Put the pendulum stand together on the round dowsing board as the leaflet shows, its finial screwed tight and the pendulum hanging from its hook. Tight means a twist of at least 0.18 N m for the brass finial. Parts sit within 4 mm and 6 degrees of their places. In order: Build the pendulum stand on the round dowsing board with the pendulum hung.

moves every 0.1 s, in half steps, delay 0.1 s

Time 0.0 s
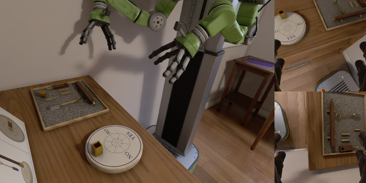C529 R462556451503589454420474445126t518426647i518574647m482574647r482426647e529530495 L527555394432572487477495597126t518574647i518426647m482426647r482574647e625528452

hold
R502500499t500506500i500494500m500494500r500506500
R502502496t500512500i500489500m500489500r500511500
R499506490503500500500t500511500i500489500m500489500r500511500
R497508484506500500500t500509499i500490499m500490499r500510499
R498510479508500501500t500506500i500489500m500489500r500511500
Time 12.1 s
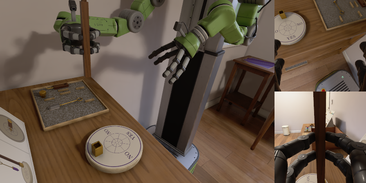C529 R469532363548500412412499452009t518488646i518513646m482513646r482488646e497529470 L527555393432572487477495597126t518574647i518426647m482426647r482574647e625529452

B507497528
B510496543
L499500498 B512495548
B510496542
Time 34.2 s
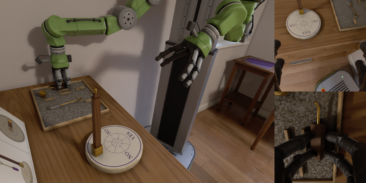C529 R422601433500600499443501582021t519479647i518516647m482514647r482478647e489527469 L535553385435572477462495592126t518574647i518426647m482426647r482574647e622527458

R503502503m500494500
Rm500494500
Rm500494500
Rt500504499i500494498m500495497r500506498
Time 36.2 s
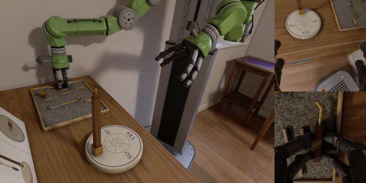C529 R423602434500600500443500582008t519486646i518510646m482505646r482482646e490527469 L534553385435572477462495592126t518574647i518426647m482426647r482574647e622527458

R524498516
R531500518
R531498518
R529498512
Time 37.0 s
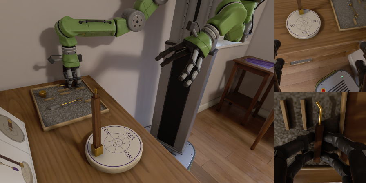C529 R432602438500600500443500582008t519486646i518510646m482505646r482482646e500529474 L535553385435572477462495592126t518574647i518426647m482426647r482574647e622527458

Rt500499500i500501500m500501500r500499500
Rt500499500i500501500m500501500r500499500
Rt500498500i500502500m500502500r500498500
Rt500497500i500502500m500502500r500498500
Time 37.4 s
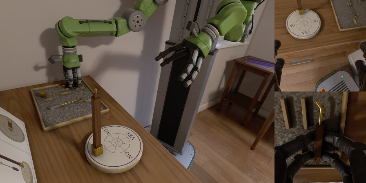C529 R432602438500600500443500582012t519484647i518512647m482507646r482480647e500529474 L535553385435572477462495592126t518574647i518426647m482426647r482574647e622527458

Rt500494500i500507500m500507500r500494500
Rt500494500i500510500m500514500r500494500
Rm500513500r500496500
Rr500500501
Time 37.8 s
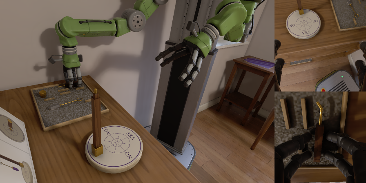C529 R432602438500600500443500582026t519478647i518521647m482518646r482475647e500529474 L535553385435572477462495592126t518574647i518426647m482426647r482574647e622527458

Rr500503500
hold
hold
R504496499500508500500t500504500i500496500m500496500r500505500
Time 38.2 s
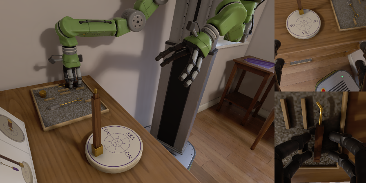C529 R432602438500600500443500582029t519478647i518522647m482522646r482477647e500529474 L535553385435572477462495592126t518574647i518426647m482426647r482574647e622527458

R506494498500514500500t500507498i500490497m500491498r500510497
R506492498501516502500t500502500i500498500m500499500r500502500
R503492497501514502500t500504499i500495499m500495499r500505499
R502496499500510500500t500510497i500486495m500486495r500514495
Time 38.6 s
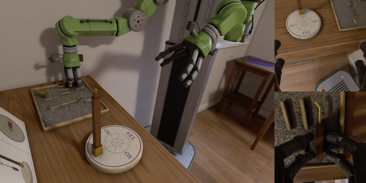C529 R433600438500600500452500588019t519482646i518517646m482517646r482483646e500529474 L535553385435572477462495592126t518574647i518426647m482426647r482574647e622527458

Rt500502500i500497500m500498500r500503500
Rt500496502i500505502m500505502r500495502
Rt500500501i500499500m500499500r500502500
Rt500513495i500482492m500481492r500518492
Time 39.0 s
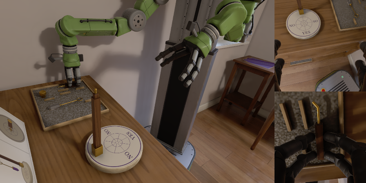C529 R433601437500600500454500589015t519484646i518515646m482515646r482485646e500529474 L535553385435572477462495592126t518574647i518426647m482426647r482574647e622527458

Rt500524488i500467482m500467482r500533482
Rt500524487i500467480m500466480r500534479
Rt500523487m500468480
Ri500469481
R503496500
R503490500
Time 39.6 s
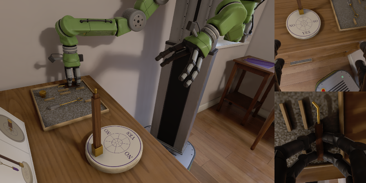C529 R433600437500600500454500589005t519488645i518510644m482510644r482489644e500529474 L535553385435572477462495592126t518574647i518426647m482426647r482574647e622527458

R501482502
R500470500
R500462500
R503466500
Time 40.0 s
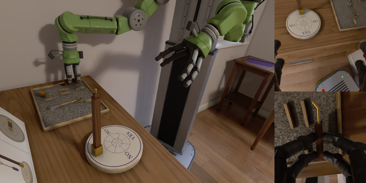C529 R433595437500600500454500589005t519488645i518510644m482510644r482489644e501527475 L535553385435572477462495592126t518574647i518426647m482426647r482574647e622527458

R501476502
R501488502
hold
hold
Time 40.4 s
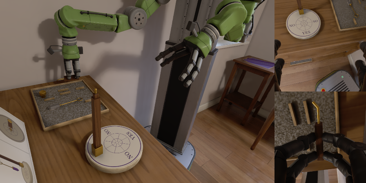C529 R433592438500600500454500589005t519488645i518510644m482510644r482489644e501526475 L535553385435572477462495592126t518574647i518426647m482426647r482574647e622527458

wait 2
R502498496500492500500
R504498492500484500500
R507498486500472500500
R509498479500458500500
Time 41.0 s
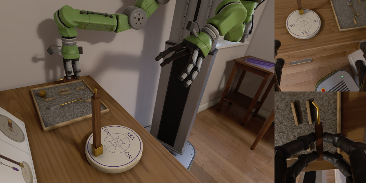C529 R434592436500600500447500585005t519488645i518510644m482510644r482489644e500526474 L535553385435572477462495592126t518574647i518426647m482426647r482574647e622527458

R511496473500446500500
R511496467498440501500
R513496466498438501500
R513498468500440500500
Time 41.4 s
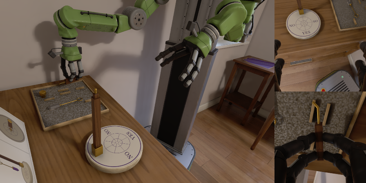C529 R436591430500600500418500557005t519488645i518510644m482510644r482489644e500527472 L535553385435572477462495592126t518574647i518426647m482426647r482574647e622527458

R513498468499438498500
R511498467499438498500
R511498467500438500500e494510487 Le500498500
R513498468500438500500
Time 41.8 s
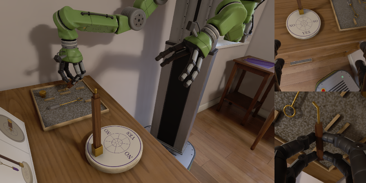C529 R438591423500600500401500515005t519488645i518510644m482510644r482489644e499528470 L535553385435572477462495592126t518574647i518426647m482426647r482574647e622527458

R511500470500440500500
R510500468497438500500
R513500468499438498500
R513500468500440500500
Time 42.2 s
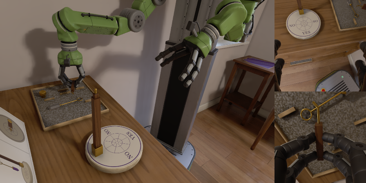C529 R440591416500600499405500469005t519488645i518510644m482510644r482489644e498528467 L535553385435572477462495592126t518574647i518426647m482426647r482574647e622526458

R513502468500440500500
R511502467498438501500
R511502467498438501500
R511502470500438500500
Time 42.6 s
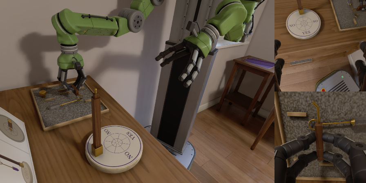C529 R442592409500600500428500430005t519488645i518510644m482510644r482489644e497528463 L535553385435572477462495592126t518574647i518426647m482426647r482574647e622526458

R513502468499438498500
R513504468499438498500
R513504468498438501500
R511504470498440501500
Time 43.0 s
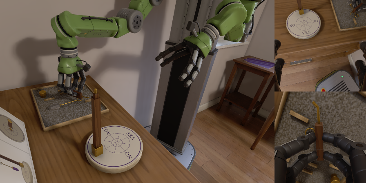C529 R445593402501600500467500406005t519488645i518510644m482510644r482489644e495528459 L535553385435572477462495592126t518574647i518426647m482426647r482574647e622526458

R513504468500438500500
R513504468500438500500
R511506473500442500500
R509508477498450501500
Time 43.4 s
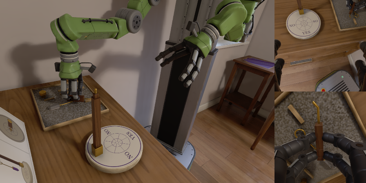C529 R447594395500600500512500401005t519488645i518510644m482510644r482489644e494527455 L535553385435572477462495592126t518574647i518426647m482426647r482574647e622526458

R509512482498464501500
R507518489500476500500
R503518495
R502518499499496498500
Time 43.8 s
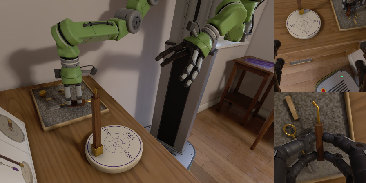C529 R448598391500600500536500407005t519488645i518510644m482510644r482489644e494528453 L535553385435572477462495592126t518574647i518426647m482426647r482574647e622526458

R501512502
R500508503t500517492i500476487m500475487r500527485
Rt500506497i500491496m500491496r500510496
Rt500499500i500501500m500501500r500499500
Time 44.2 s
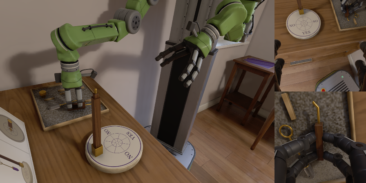C529 R448600391501600500536500407006t519488645i518510644m482511644r482489645e493528453 L535553385435572477462495592126t518574647i518426647m482426647r482574647e622526458

Rt500499500
R501498502501500502500t500499500i500501500m500501500r500499500
Rt500498500i500501500m500501500r500499500
Rt500494500i500507500m500506500r500494500
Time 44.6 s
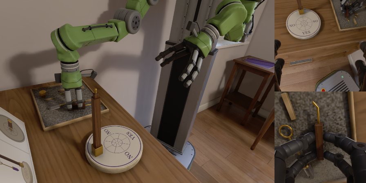C529 R448600391500600500536500407011t519485645i518512645m482513645r482486645e494528452 L535553385435572477462495592126t518574647i518426647m482426647r482574647e622526458

Rt500493501i500509501m500509501r500491501
hold
Rt500497501i500505502
R503500500i500503501m500502501
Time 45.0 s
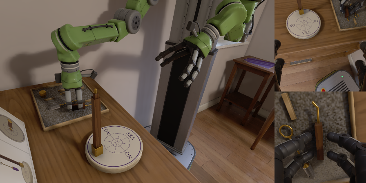C529 R448600391500600500536500407026t519479646i518520645m482521646r482479646e494528452 L535553385435572477462495592126t518574647i518426647m482426647r482574647e622526458

R505498496t500499500
R504498492
R505496488m500501500
R507496486
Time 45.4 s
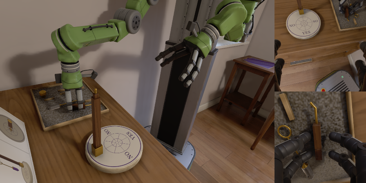C529 R449600390500600501536500407029t519477646i518522646m482522646r482478646e493527451 L535553385435572477462495592126t518574647i518426647m482426647r482574647e622526458

R507496489
R505496490
R507494489
R507494489
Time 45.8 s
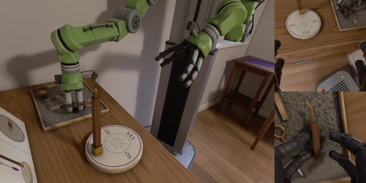C529 R450600387500600501536500407029t519477646i518522646m482523646r482478646e493526449 L535553385435572477462495592126t518574647i518426647m482426647r482574647e622526458

R505494490
R504492492
R502480499
R500468506
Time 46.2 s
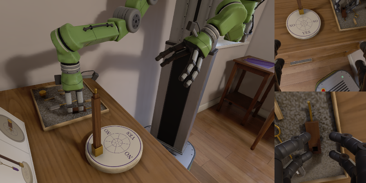C529 R451598385500600501536500407029t519477646i518522646m482523646r482478646e493526448 L535553385435572477462495592126t518574647i518426647m482426647r482574647e622526458

R498466510
R498470510
R501484507
hold
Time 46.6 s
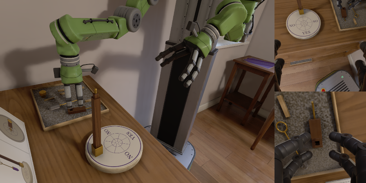C529 R450592386500600500536500407029t519477646i518523646m482523646r482478646e494525450 L535553385435572477462495592126t518574647i518426647m482426647r482574647e622526458

hold
hold
R497494505500496500500t500502500i500498500m500498500r500501500 L496502501t500497500i500503500m500503500r500497500
R492490509498492501500t500503499i500495499m500495499r500504499 L487504503498500501500t500492500i500509500m500509500r500491500
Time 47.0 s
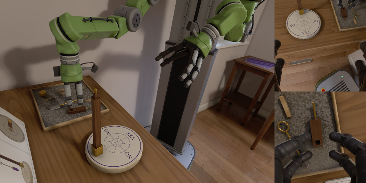C529 R450592386500600501536500407029t519477646i518522646m482523646r482478646e493525450 L534553385435572477462495592126t518574647i518426647m482426647r482574647e622527457

R485486513498482501500t500501500i500499500m500499500r500501500 L475510505497498503500t500488500i500512500m500512500r500488500
R479484518501474502500t500503499i500495499m500495499r500504499 L464516504495498504500t500490500i500511500m500511500r500489500
R468482521501464502500t500507498i500490497m500490497r500510497 L454520502495498504500t500492500i500511500m500511500r500489500
R460480524501456502500t500499501i500502501m500501501r500499501 L447524503497498505500t500494500i500511500m500511500r500489500
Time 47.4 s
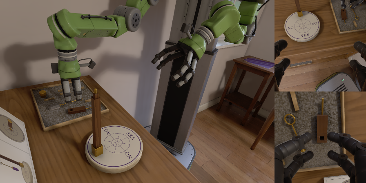C529 R446589389499600500550501413021t519481646i518518646m482519646r482481645e492525451 L528556385434571475461497592105t518561647i518440647m482440647r482560647e625529451

R452480527500448500500 L444524505497498505500t500495500i500511500m500511500r500489500
R449482530500444500500m500506502 L444524505497500505500t500494500i500511500m500511500r500489500
R449486530501442502500 L443524504497500505500t500493500i500511500m500511500r500489500
R448490528501442502500i500501500 L443524504497500505500t500492500i500511500m500511500r500489500
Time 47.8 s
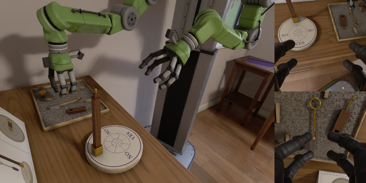C529 R436585395499600500579501439025t519479647i518521647m482520647r482480647e488524452 L516562385432568473460497592084t518553647i518453647m482453647r482547647e623532442

R448496528500440500500 L444524505497500505500t500491500i500512500m500512500r500488500
R448500528500440500500 L446524504498500504500t500491500i500512500m500512500r500488500
R448508531500442500500 L444526502498500504500t500491500i500512500m500512500r500488500
R446512532500444500500 L443526504t500491500i500507500m500507500r500493500
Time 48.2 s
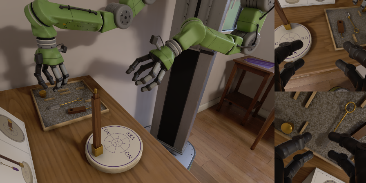C529 R424585401500600500598500478026t519479647i518521647m482521647r482479647e481523453 L503567386430565471460498592059t518542647i518467647m482467647r482533647e616536435

R450516531500448500500 L443524504500500503500t500488500i500506500m500506500r500494500
R455518527500454500500 L443524504500502503500t500488500i500504500m500504500r500496500
R462520524500462500500 L446524504500502503500t500497499i500506499m500506499r500494499
R471516519500472503500 L447524503500500503500t500490497i500518495m500518495r500482495
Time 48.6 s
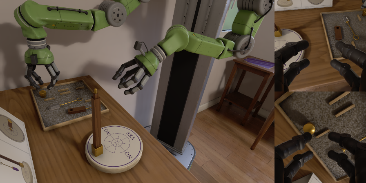C529 R414589407501600500599499514026t519479647i518521647m482521647r482479647e474521453 L490573386428564471461497592038t518529647i518474647m482474647r482526647e607538430

R483512514500482503500 L447524503500500503500t500498500i500501500m500501500r500499500
R489508509501490502500 L446522501t500491499i500508498m500508498r500492498
R498504504500494500500 L446522504498500501500t500500501i500491502m500491502r500509502
R500498500 L444524502498500501500
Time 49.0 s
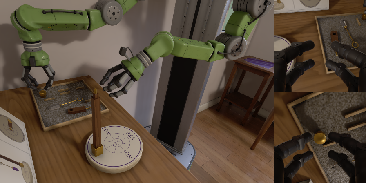C529 R409592409501600500596499527026t519479647i518521647m482521647r482479647e472520453 L478578386428563471461497592023t518522646i518483645m482483645r482517645e596539426

L444524502498500501500t500503501
L446524504
L446524504498500501500i500499500m500499500r500501500
L444524502
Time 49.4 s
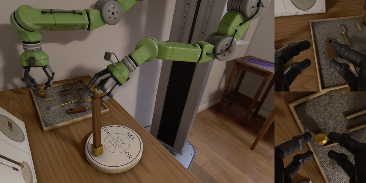C529 R409592409501600500596500527026t519479647i518521647m482521647r482479647e473520453 L466584387427562470460498592033t518524647i518476646m482476646r482524646e585539424

L446524501498498501500
L447522503
L453518503499498498500
L460516502499498498500
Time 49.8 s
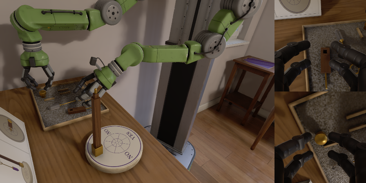C529 R409592409500600500596500527026t519479647i518521647m482521647r482479647e473520453 L453589387427561469459499591033t518524647i518476646m482476646r482524646e572536422

L473510502
L487506503
L496502501
hold
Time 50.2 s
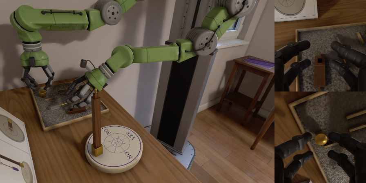C529 R409592409501600500596500527026t519479647i518521647m482521647r482479647e473520453 L448592387428561468459500591033t518524647i518476646m482476646r482524646e567535421

hold
hold
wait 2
R506498500 L504496502
L506496500
